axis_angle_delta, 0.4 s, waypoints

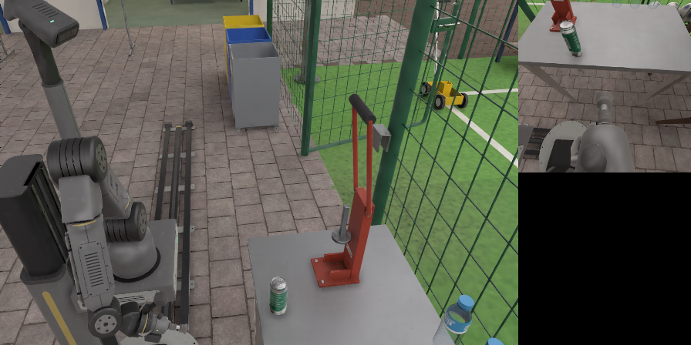R 229 -294 187, 84 5 -55, 19 -96 20, 40. Camera 339 -850 1059, 11 80 -59, 99 -14 -1

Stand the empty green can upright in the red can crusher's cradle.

position: 11.9 7.3 -5.0; rotation: 0.20 -0.86 0.47 26.3
